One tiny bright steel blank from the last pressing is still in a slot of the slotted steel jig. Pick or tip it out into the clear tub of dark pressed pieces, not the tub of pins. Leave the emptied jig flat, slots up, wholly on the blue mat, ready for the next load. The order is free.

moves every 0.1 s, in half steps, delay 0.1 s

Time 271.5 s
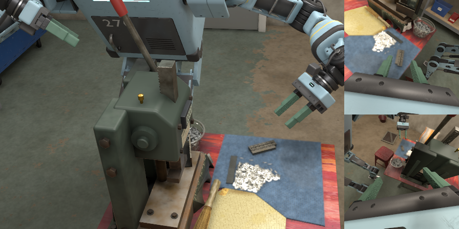C536 R433605479574567496524467409110e350620518 L560673475424561479473500596049e595639564

hold
hold
hold
hold
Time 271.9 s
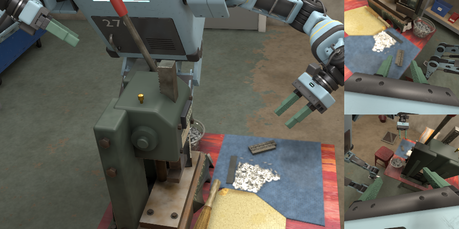C536 R433605479574567496524467409110e350620518 L560673475424561479473500596049e595639564

hold
hold
hold
hold
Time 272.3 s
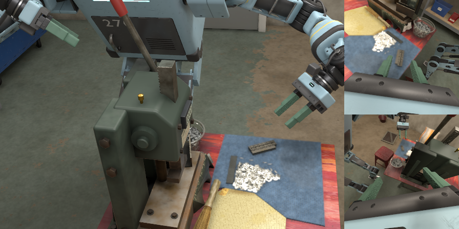C536 R433605479574567496524467409110e350620518 L560673475424561479473500596049e595639564

hold
hold
hold
hold
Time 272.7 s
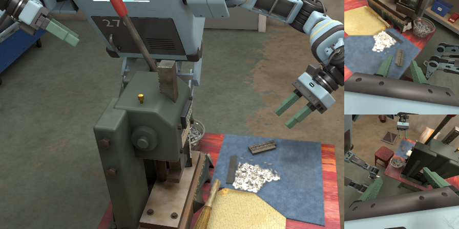C536 R433605479574567496524467409110e350620518 L560673475424561479473500596049e595639564

hold
hold
hold
hold
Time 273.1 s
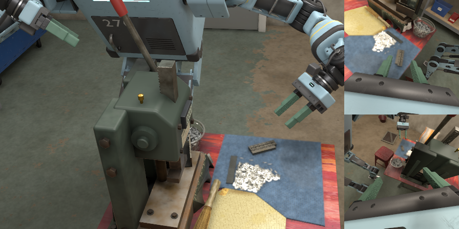C536 R433605479574567496524467409110e350620518 L560673475424561479473500596049e595639564

hold
hold
hold
hold
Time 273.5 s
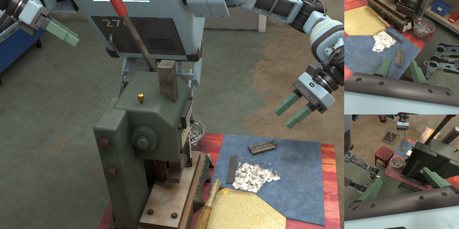C536 R433605479574567496524467409110e350620518 L560673475424561479473500596049e595639564

hold
hold
hold
hold
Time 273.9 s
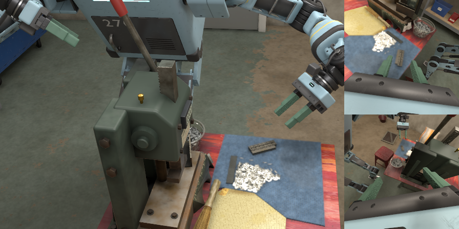C536 R433605479574567496524467409110e350620518 L560673475424561479473500596049e595639564

hold
hold
hold
hold
hold
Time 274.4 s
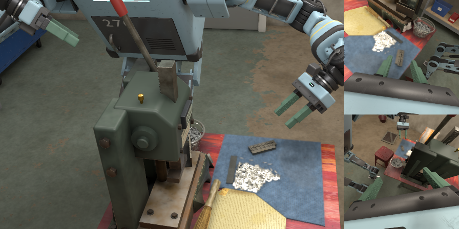C536 R433605479574567496524467409110e350620518 L560673475424561479473500596049e595639564

hold
hold
hold
hold
hold
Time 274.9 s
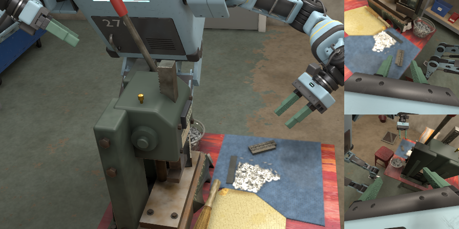C536 R433605479574567496524467409110e350620518 L560673475424561479473500596049e595639564

hold
hold
hold
hold
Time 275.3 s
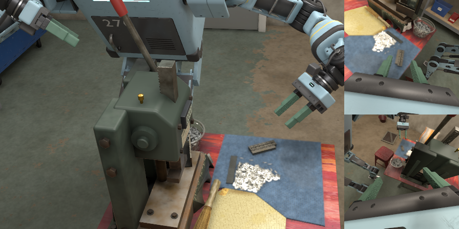C536 R433605479574567496524467409110e350620518 L560673475424561479473500596049e595639564

hold
hold
hold
hold
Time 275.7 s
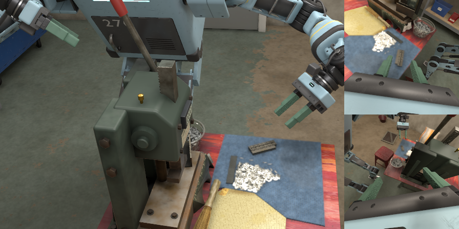C536 R433605479574567496524467409110e350620518 L560673475424561479473500596049e595639564

hold
hold
hold
hold
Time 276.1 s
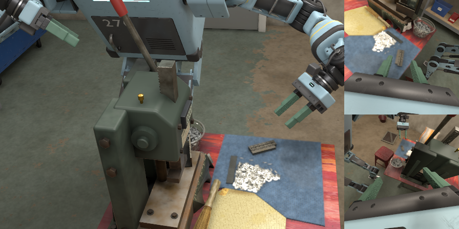C536 R433605479574567496524467409110e350620518 L560673475424561479473500596049e595639564

hold
hold
hold
hold
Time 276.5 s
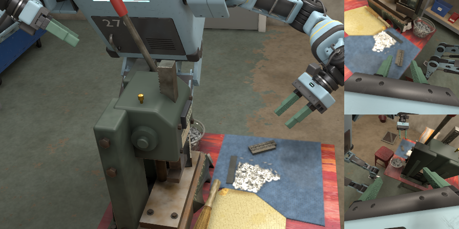C536 R433605479574567496524467409110e350620518 L560673475424561479473500596049e595639564

hold
hold
hold
hold
hold
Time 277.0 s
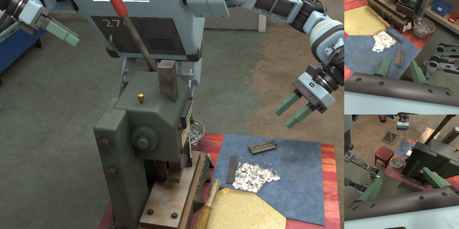C536 R433605479574567496524467409110e350620518 L560673475424561479473500596049e595639564

hold
hold
hold
hold
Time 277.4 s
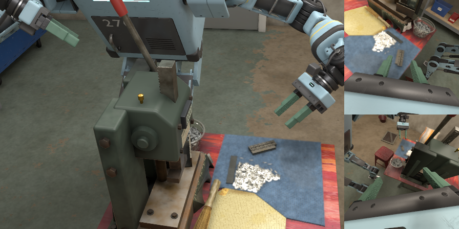C536 R433605479574567496524467409110e350620518 L560673475424561479473500596049e595639564

hold
hold
hold
hold
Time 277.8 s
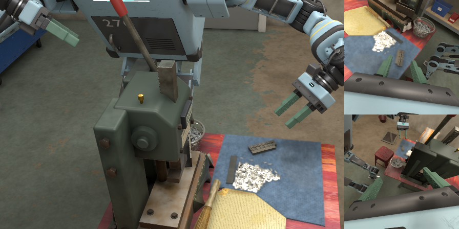C536 R433605479574567496524467409110e350620518 L560673475424561479473500596049e595639564

hold
hold
hold
hold
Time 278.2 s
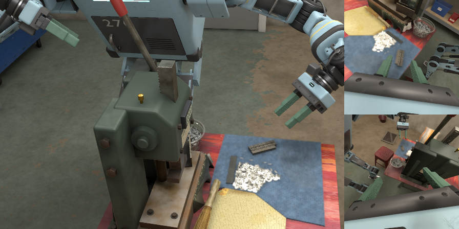C536 R433605479574567496524467409110e350620518 L560673475424561479473500596049e595639564

hold
hold
hold
hold
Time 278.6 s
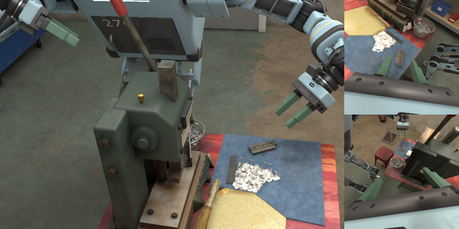C536 R433605479574567496524467409110e350620518 L560673475424561479473500596049e595639564

hold
hold
hold
hold
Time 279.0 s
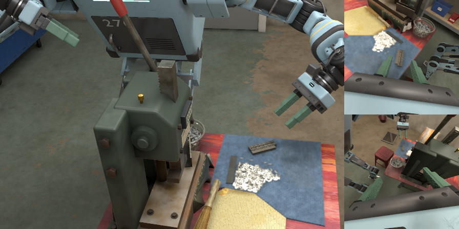C536 R433605479574567496524467409110e350620518 L560673475424561479473500596049e595639564

hold
hold
hold
hold
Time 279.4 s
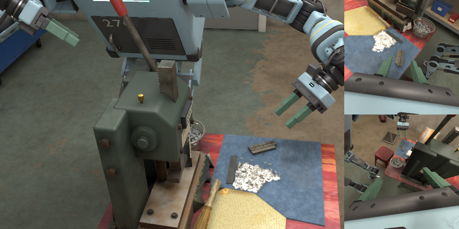C536 R433605479574567496524467409110e350620518 L560673475424561479473500596049e595639564

hold
hold
hold
hold
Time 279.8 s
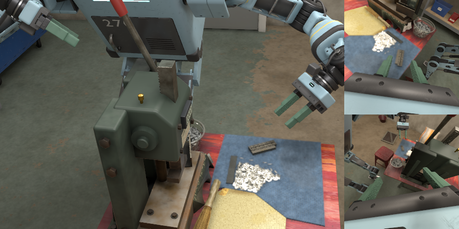C536 R433605479574567496524467409110e350620518 L560673475424561479473500596049e595639564

hold
hold
hold
hold
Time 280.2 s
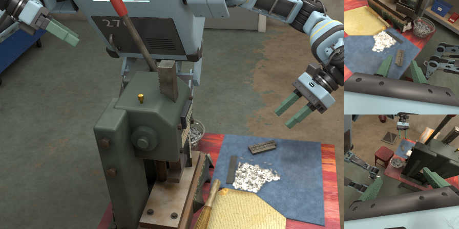C536 R433605479574567496524467409110e350620518 L560673475424561479473500596049e595639564

hold
hold
hold
hold
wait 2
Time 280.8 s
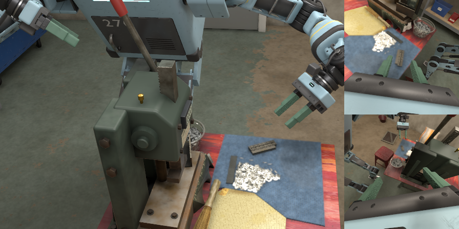C536 R433605479574567496524467409110e350620518 L560673475424561479473500596049e595639564

hold
hold
hold
hold
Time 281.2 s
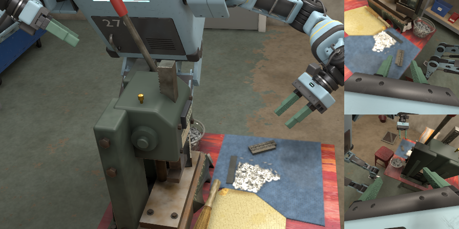C536 R433605479574567496524467409110e350620518 L560673475424561479473500596049e595639564

hold
hold
hold
hold
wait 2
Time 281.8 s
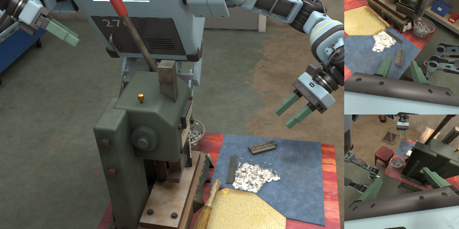C536 R433605479574567496524467409110e350620518 L560673475424561479473500596049e595639564

hold
hold
hold
hold
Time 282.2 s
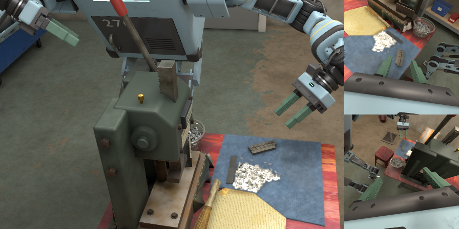C536 R433605479574567496524467409110e350620518 L560673475424561479473500596049e595639564

hold
hold
hold
hold
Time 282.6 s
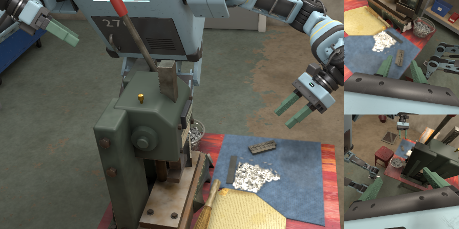C536 R433605479574567496524467409110e350620518 L560673475424561479473500596049e595639564

hold
hold
hold
hold
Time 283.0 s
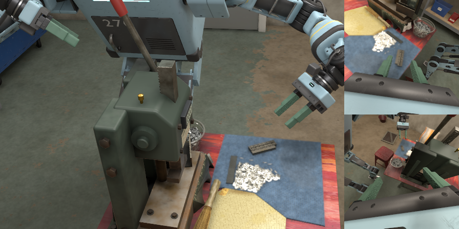C536 R433605479574567496524467409110e350620518 L560673475424561479473500596049e595639564

hold
hold
hold
hold
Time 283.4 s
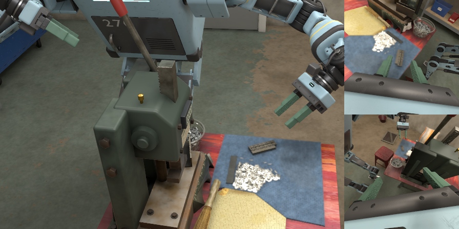C536 R433605479574567496524467409110e350620518 L560673475424561479473500596049e595639564

hold
hold
hold
hold
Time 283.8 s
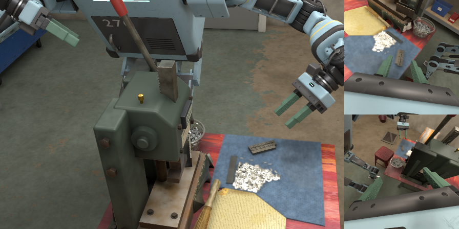C536 R433605479574567496524467409110e350620518 L560673475424561479473500596049e595639564

hold
hold
hold
hold
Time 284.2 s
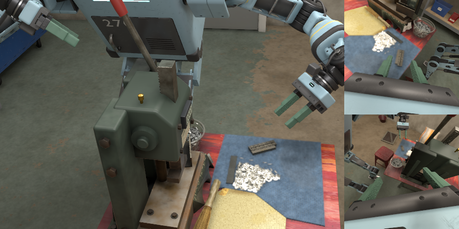C536 R433605479574567496524467409110e350620518 L560673475424561479473500596049e595639564

hold
hold
hold
hold
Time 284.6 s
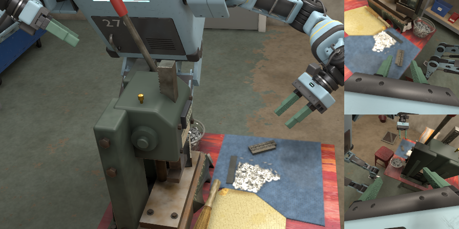C536 R433605479574567496524467409110e350620518 L560673475424561479473500596049e595639564

hold
hold
hold
hold
hold
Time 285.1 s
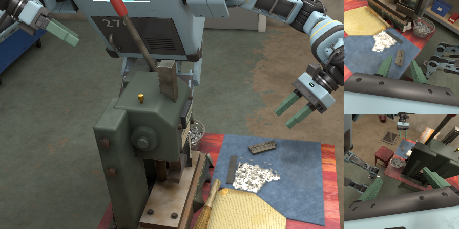C536 R433605479574567496524467409110e350620518 L560673475424561479473500596049e595639564

hold
hold
hold
hold
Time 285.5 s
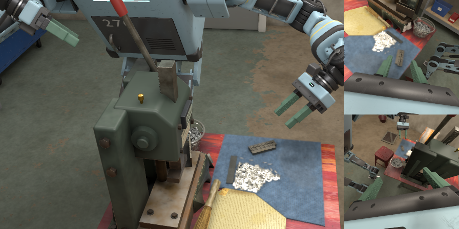C536 R433605479574567496524467409110e350620518 L560673475424561479473500596049e595639564

hold
hold
hold
hold
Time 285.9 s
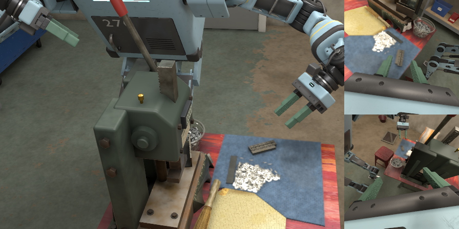C536 R433605479574567496524467409110e350620518 L560673475424561479473500596049e595639564

hold
hold
hold
hold
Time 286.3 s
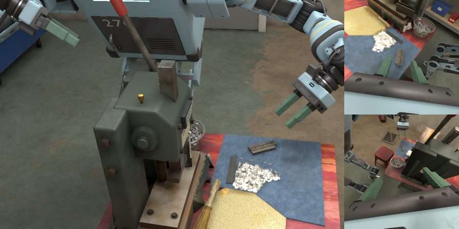C536 R433605479574567496524467409110e350620518 L560673475424561479473500596049e595639564

hold
hold
hold
hold
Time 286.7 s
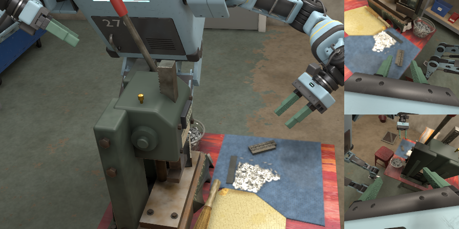C536 R433605479574567496524467409110e350620518 L560673475424561479473500596049e595639564

hold
hold
hold
hold
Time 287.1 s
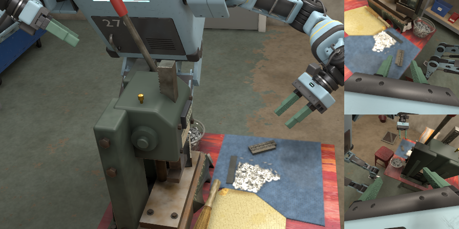C536 R433605479574567496524467409110e350620518 L560673475424561479473500596049e595639564

hold
hold
hold
hold
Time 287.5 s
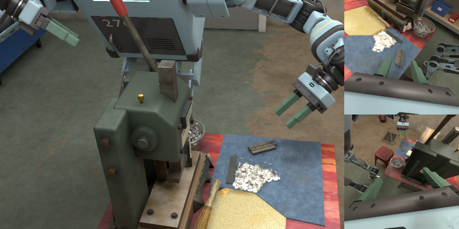C536 R433605479574567496524467409110e350620518 L560673475424561479473500596049e595639564

hold
hold
hold
hold
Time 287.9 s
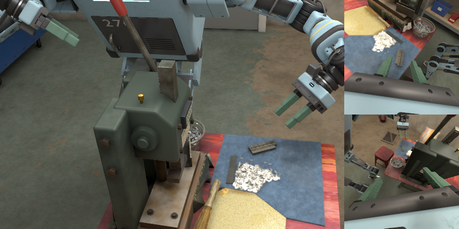C536 R433605479574567496524467409110e350620518 L560673475424561479473500596049e595639564

hold
hold
hold
hold
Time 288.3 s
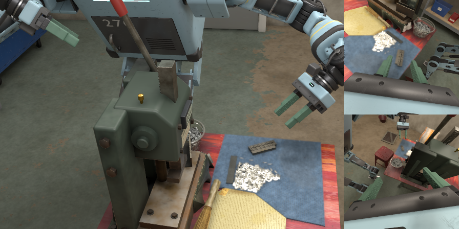C536 R433605479574567496524467409110e350620518 L560673475424561479473500596049e595639564

hold
hold
hold
hold
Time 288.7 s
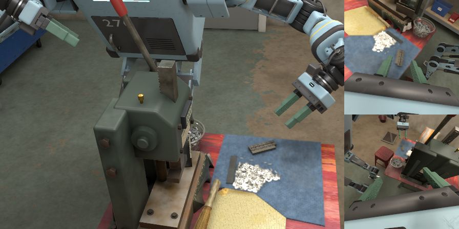C536 R433605479574567496524467409110e350620518 L560673475424561479473500596049e595639564

hold
hold
hold
hold
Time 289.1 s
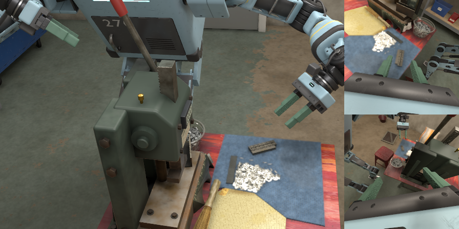C536 R433605479574567496524467409110e350620518 L560673475424561479473500596049e595639564

hold
hold
hold
hold
